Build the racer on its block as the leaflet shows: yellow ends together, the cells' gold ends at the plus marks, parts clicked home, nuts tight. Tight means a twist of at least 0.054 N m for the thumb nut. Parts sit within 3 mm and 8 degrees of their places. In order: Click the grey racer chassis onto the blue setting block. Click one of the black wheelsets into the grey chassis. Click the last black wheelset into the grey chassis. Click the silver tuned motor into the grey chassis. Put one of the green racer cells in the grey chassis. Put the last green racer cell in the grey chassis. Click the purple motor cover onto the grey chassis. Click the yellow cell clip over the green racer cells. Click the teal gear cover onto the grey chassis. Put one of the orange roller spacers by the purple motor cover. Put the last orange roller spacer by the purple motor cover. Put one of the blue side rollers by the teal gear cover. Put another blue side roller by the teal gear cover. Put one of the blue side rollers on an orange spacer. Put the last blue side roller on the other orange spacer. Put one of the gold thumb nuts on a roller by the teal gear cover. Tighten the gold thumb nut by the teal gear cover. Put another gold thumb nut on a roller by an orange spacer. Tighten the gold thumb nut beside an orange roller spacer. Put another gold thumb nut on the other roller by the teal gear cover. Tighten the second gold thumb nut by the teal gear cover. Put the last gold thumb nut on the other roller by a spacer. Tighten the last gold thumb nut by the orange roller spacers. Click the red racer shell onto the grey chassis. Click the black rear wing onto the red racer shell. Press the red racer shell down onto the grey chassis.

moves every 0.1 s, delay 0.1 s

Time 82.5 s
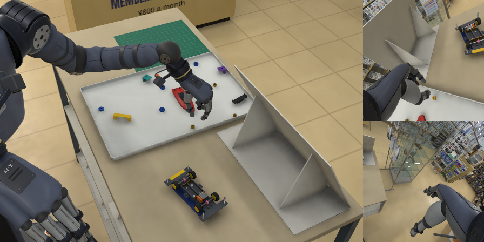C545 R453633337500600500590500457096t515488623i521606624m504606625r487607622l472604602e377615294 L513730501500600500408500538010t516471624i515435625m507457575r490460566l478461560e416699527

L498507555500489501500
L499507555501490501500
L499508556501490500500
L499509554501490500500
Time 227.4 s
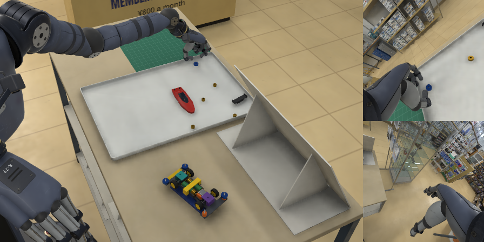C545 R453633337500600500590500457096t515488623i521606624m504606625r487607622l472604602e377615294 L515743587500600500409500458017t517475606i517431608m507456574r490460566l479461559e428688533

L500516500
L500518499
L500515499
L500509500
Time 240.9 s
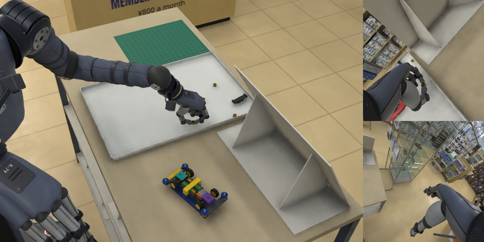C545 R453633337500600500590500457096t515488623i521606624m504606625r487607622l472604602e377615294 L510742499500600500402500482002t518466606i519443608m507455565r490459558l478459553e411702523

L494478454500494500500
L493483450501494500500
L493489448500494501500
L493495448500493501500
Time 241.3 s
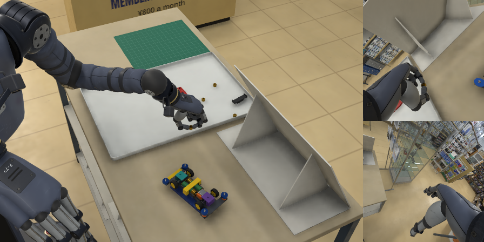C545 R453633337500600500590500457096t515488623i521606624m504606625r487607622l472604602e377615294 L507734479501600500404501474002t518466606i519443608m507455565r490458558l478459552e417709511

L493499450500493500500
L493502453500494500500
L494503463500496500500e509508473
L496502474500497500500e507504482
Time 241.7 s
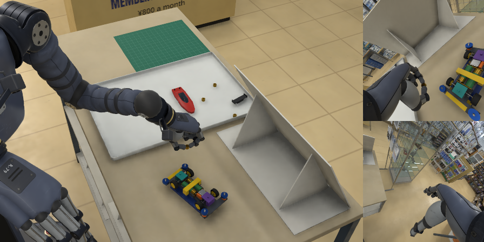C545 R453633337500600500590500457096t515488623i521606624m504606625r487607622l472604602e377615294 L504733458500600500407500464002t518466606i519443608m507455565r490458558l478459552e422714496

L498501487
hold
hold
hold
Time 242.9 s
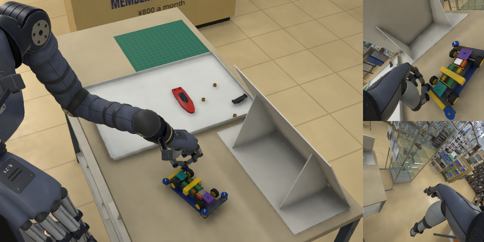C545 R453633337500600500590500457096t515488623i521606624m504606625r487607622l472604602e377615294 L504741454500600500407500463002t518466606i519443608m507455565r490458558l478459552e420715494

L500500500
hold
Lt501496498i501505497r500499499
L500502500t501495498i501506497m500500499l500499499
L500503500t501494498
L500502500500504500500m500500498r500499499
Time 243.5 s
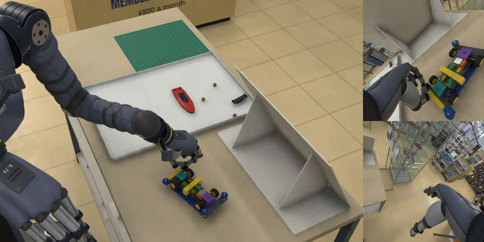C545 R453633337500600500590500457096t515488623i521606624m504606625r487607622l472604602e377615294 L503742454500600500407500463002t518466606i519443607m507455564r490458557l478459552e420715494

L501501500500510500500
L501501500500516500500
L501501500500520500500
L501501500500518501500
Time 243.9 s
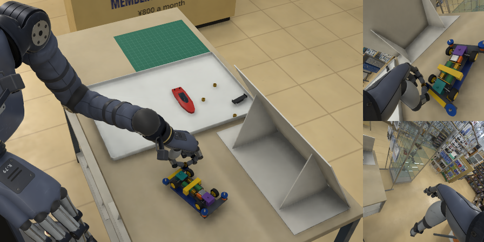C545 R453633337500600500591500457096t515488623i521606624m504606625r487607622l472604602e377615294 L504742454501600500402501479002t518466607i519444607m507455563r490457556l478458551e420713502

L500501500500514501500
L500501500499508500500
hold
L500501500500500500500
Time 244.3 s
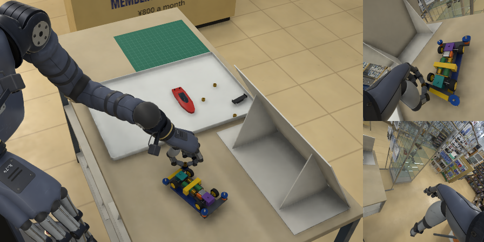C545 R453633337500600500590500457096t515488623i521606624m504606625r487607622l472604602e377615294 L504742454500600500400500497002t518466607i519444607m507455563r490457556l478458551e420711506

hold
Lm500500501r500500501
Lt500499499i500498499m500500502l500500501
Lt500502500i500495500m500500503r500501502l500501502
Lt501502500r500501502
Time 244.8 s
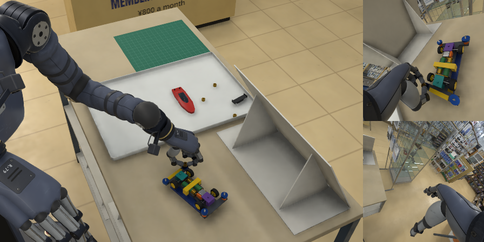C545 R453633337500600500590500457096t515488623i521606624m504606625r487607622l472604602e377615294 L504742454500600500400500497002t518466606i519442607m507455564r490457557l478458552e420711506

Lt502502500i499497501m500500502r500501502l501501502
Lm500500502r500500502l501500502
Lt502501500r500500502
Lt501499499i500502499m500500502
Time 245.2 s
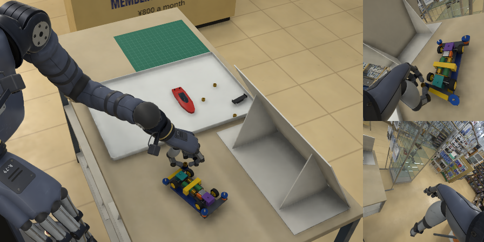C545 R453633337500600500590500457096t515488623i521606624m504606625r487607622l472604602e377615294 L504742454500600500400500497007t520469606i518438608m507455567r490458560l478459555e420711506

Lt500495499i501507498r500500501l500500501
Lt499491498i501510497
Lt498491498i502510497r500500501
hold
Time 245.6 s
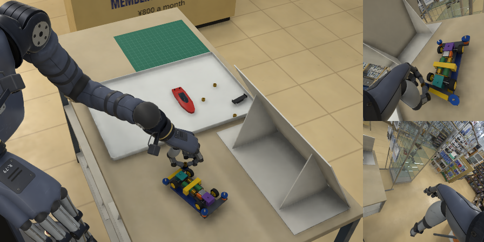C545 R453633337500600500590500457096t515488623i521606624m504606625r487607622l472604602e377615294 L504742454500600500400500497002t520466607i519443607m507455568r490458561l478459556e420711506

L500500501t498492497m500500501
Lt498492496l500500501
Lt497492496i501508496
Lt497491496
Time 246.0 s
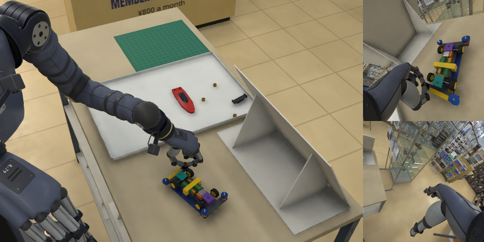C545 R453633337500600500590500457096t515488623i521606624m504606625r487607622l472604602e377615294 L504742454500600500400500497001t518466607i520443608m507455569r490458562l478459556e420711506

Li502509496
Lt498490496
hold
Lt498498500i501501500
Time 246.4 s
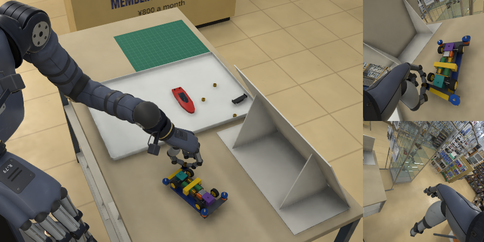C545 R453633337500600500590500457096t515488623i521606624m504606625r487607622l472604602e377615294 L504742454500600500400500497000t512464607i525445607m507455569r490458562l478459557e420711506

Lt498501500i502499500
Lt497502500i503497500r500500501
Lt498502499i501496499
Lt503502499i497495500
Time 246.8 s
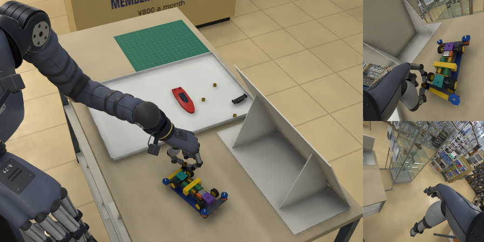C545 R453633337500600500590500457096t515488623i521606624m504606625r487607622l472604602e377615294 L504742454500600500400500497002t510466607i528443607m507455569r490458563l478459557e420711506

Lt508502499i493496500
Lt510502500i491497500
Lt508501500i494500500
Lt504497499i498504499
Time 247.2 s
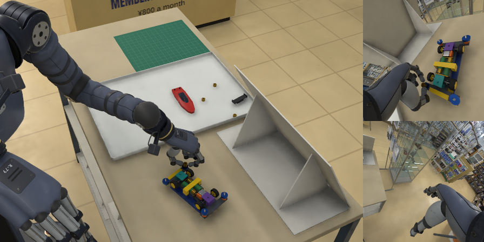C545 R453633337500600500590500457096t515488623i521606624m504606625r487607622l472604602e377615294 L504742454500600500400500497006t519468606i519439607m507455569r490458563l478459557e420711506

Lt501493498i501509498
Lt500491497i502511497
Lt498492498
hold
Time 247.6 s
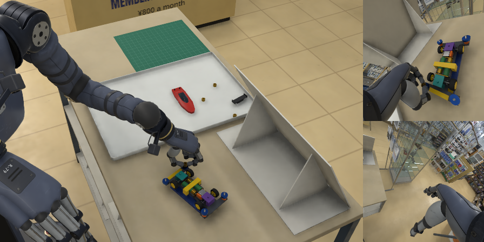C545 R453633337500600500590500457096t515488623i521606624m504606625r487607622l472604602e377615294 L504742454500600500400500497002t520466607i520444608m507455569r490458563l478459557e420711506

Lt498492497
Lt498492496i501508496
Lt498491496
Lt498491496i502508496
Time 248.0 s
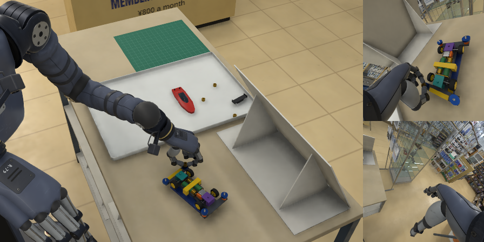C545 R453633337500600500590500457096t515488623i521606624m504606625r487607622l472604602e377615294 L504742454500600500400500497001t517466607i520444608m507455569r490458563l478459557e420711506

Lt498490496i502509496
Lt498490496
hold
Lt497500500i501500500
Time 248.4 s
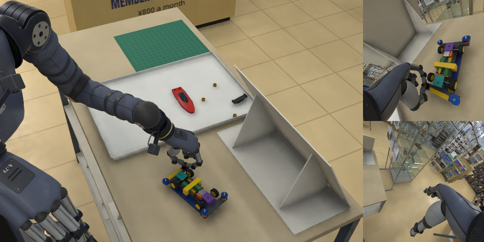C545 R453633337500600500590500457096t515488623i521606624m504606625r487607622l472604602e377615294 L504742454500600500400500497000t513464607i525446608m507455569r490458563l478459557e420711506

Lt497502500i503497500
Li503496500
Lt501502499i499496499
Lt506503500i494496500
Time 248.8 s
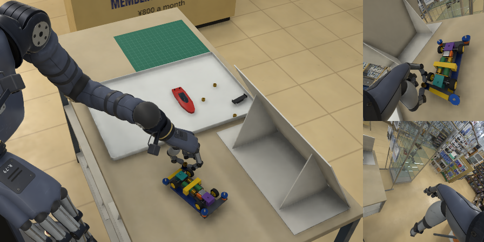C545 R453633337500600500590500457096t515488623i521606624m504606625r487607622l472604602e377615294 L504742454500600500400500497002t510466607i528442607m507455569r490458563l478459557e420711506

Lt510503500i491497500
Lt509502500
Lt505498499i496502499
Lt502494498i500507498
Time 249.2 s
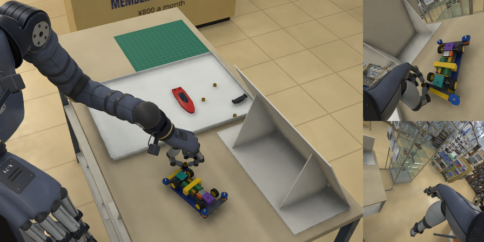C545 R453633337500600500590500457096t515488623i521606624m504606625r487607622l472604602e377615294 L504742454500600500400500497006t520468606i519440607m507455569r490458563l478459557e420711506

Lt500491497i501510497
Lt498492497i501509497
hold
L500500500t498492497i502507497
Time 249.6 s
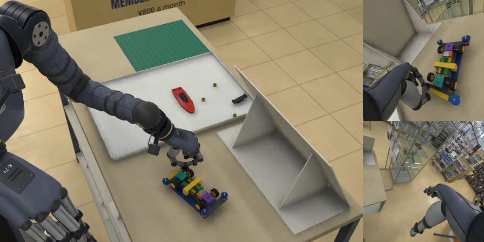C545 R453633337500600500590500457096t515488623i521606624m504606625r487607622l472604602e377615294 L504742454500600500400500497002t519466606i519444607m507455569r490458563l478459557e420711506

Lt498492497
Li503508496
Lt498491496
Lt498490496
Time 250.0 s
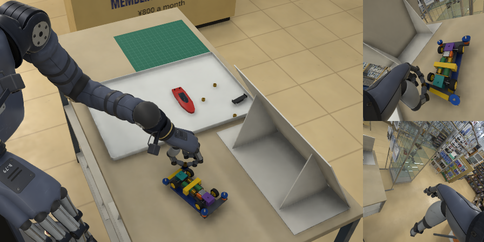C545 R453633337500600500590500457096t515488623i521606624m504606625r487607622l472604602e377615294 L504742454500600500400500497001t517466607i522444608m507455569r490458563l478459557e420711506

Li499508496
Lt500490496i499509496
Lt497499500i502502500
Lt496501500i503499500
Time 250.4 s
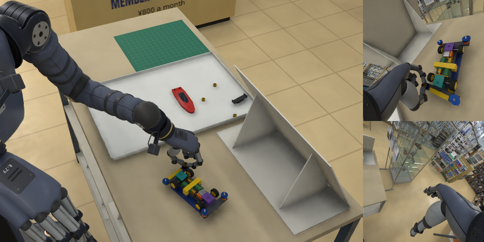C545 R453633337500600500590500457096t515488623i521606624m504606625r487607622l472604602e377615294 L504742454500600500400500497000t513465607i525445608m507455569r490458563l478459557e420711506

Li503496500
Lt499502499i501496500
Lt505502499i497496500
Lt509503500i492496500
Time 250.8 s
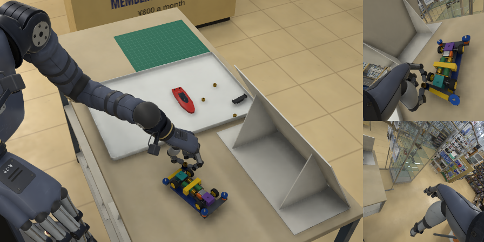C545 R453633337500600500590500457096t515488623i521606624m504606625r487607622l472604602e377615294 L504742454500600500400500497003t511467606i527441608m507455569r490458563l478459557e420711506

Lt510502500i491497500
Lt507500500i495500500
Lt503496499i499506499
Lt500492498i501510497
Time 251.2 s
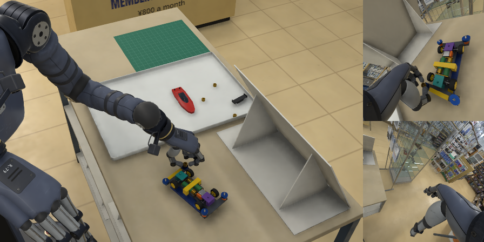C545 R453633337500600500590500457096t515488623i521606624m504606625r487607622l472604602e377615294 L504742454500600500400500497005t521468606i519440607m507455569r490458563l478459557e420711506

Lt499491497i501510497
Lt498492497
Li501508497
Lt498492497i502508496
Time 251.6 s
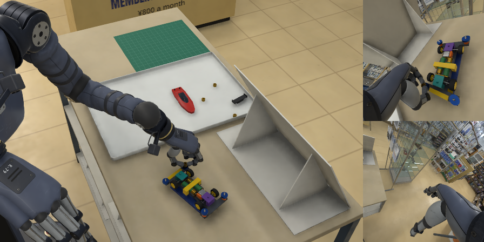C545 R453633337500600500590500457096t515488623i521606624m504606625r487607622l472604602e377615294 L504742454500600500400500497001t519466607i519444608m507455569r490458563l478459557e420711506

Lt498492497
Lt497491496i503508496
hold
Lt498490496
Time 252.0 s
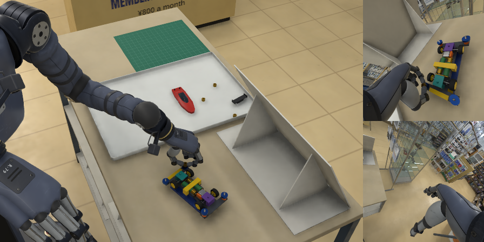C545 R453633337500600500590500457096t515488623i521606624m504606625r487607622l472604602e377615294 L504742454500600500400500497001t516466607i522444608m507455569r490458563l478459557e420711506

Lt499490496i500509496
hold
Lt497500499i503500499
Lt496502499i502496499
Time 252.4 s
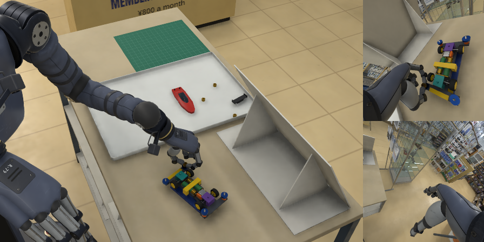C545 R453633337500600500590500457096t515488623i521606624m504606625r487607622l472604602e377615294 L504742454500600500400500497000t512464607i526446608m507455569r490458563l478459557e420711506

Lt498502500
Lt502502500i498495500
Lt508503500i494496501
Lt510503500i491497501
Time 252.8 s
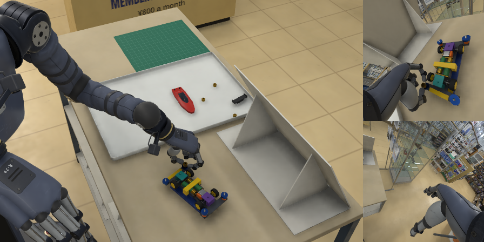C545 R453633337500600500590500457096t515488623i521606624m504606625r487607622l472604602e377615294 L504742454500600500400500497004t513467606i525440607m507455569r490458563l478459557e420711506

Lt508501500i493499500
Lt505498499i497503499
Lt501494498i500508498
Lt500491497i502511497
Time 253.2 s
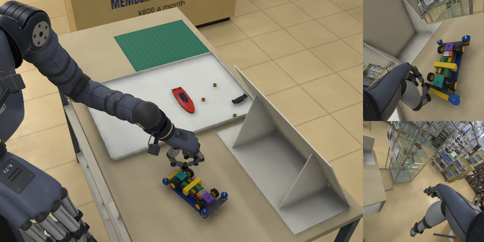C545 R453633337500600500590500457096t515488623i521606624m504606625r487607622l472604602e377615294 L504742454500600500400500497003t521467606i519442607m507455569r490458563l478459557e420711506

Lt498491497
hold
Lt498492497
Lt497492496i501508496
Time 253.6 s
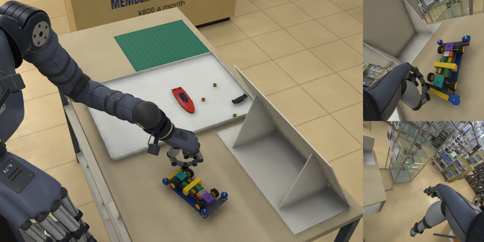C545 R453633337500600500590500457096t515488623i521606624m504606625r487607622l472604602e377615294 L504742454500600500400500497001t519466607i519444608m507455569r490458563l478459557e420711506

Li502508496
Lt497491496
Lt498490496
Li500509496
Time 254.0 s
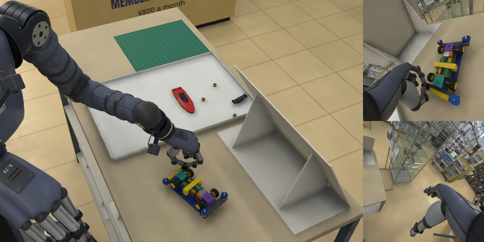C545 R453633337500600500590500457096t515488623i521606624m504606625r487607622l472604602e377615294 L504742454500600500400500497001t515466607i523444608m507455569r490458563l478459557e420711506

Lt500490496
Lt497498500i502501500
Lt497501499i503498499
Lt497501499i503496499
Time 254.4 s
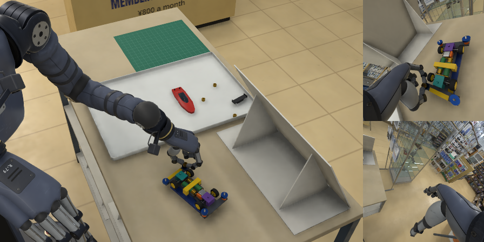C545 R453633337500600500590500457096t515488623i521606624m504606625r487607622l472604602e377615294 L504742454500600500400500497000t510465607i526445608m507455569r490458563l478459557e420711506

Lt500502500i500496500
Lt505502500i495496500
Lt509503500i491497500
Lt510502500i492498500
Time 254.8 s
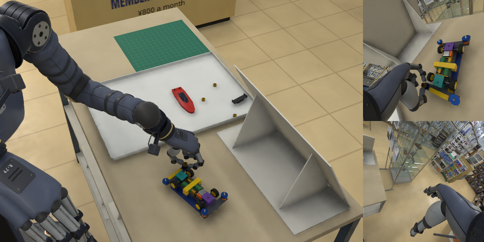C545 R453633337500600500590500457096t515488623i521606624m504606625r487607622l472604602e377615294 L504742454500600500400500497005t514468606i523440607m507455569r490458563l478459557e420711506

Lt507499500i496501500
Lt502495499i499506499
Lt500491497i501510497
Lt498491497i501510497
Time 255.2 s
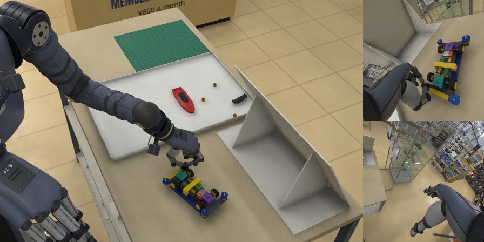C545 R453633337500600500590500457096t515488623i521606624m504606625r487607622l472604602e377615294 L504742454500600500400500497003t520467606i519443607m507455569r490458563l478459557e420711506

hold
Lt498492497
Li502508496
Lt498491496
Lt498491496i503508496
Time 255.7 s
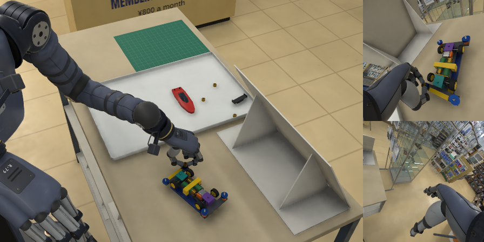C545 R453633337500600500590500457096t515488623i521606624m504606625r487607622l472604602e377615294 L504742454500600500400500497001t518466607i519443608m507455569r490458563l478459557e420711506

Lt498490496
Lt498490496
Li500509496
Lt498498499i503502499
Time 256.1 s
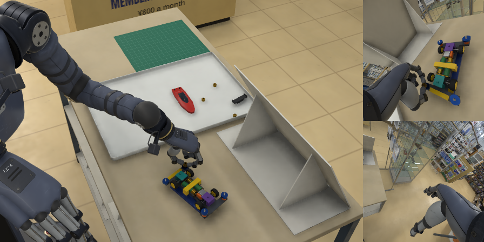C545 R453633337500600500590500457096t515488623i521606624m504606625r487607622l472604602e377615294 L504742454500600500400500497000t513465607i524444608m507455569r490458563l478459557e420711506

Lt497501499i503500499
Lt497502499i503497499
Lt499502499i502496500
Lt504502500i498496501
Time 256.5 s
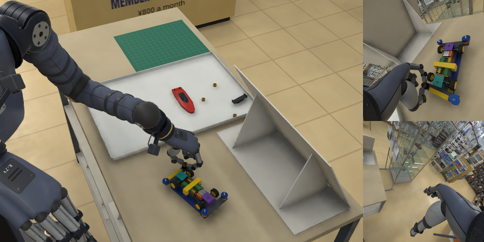C545 R453633337500600500590500457096t515488623i521606624m504606625r487607622l472604602e377615294 L504742454500600500400500497002t509466606i528443607m507455569r490458563l478459557e420711506

Lt508503500i493496500
Lt510502500i491497500
Li494500500
Lt504497499i498504499
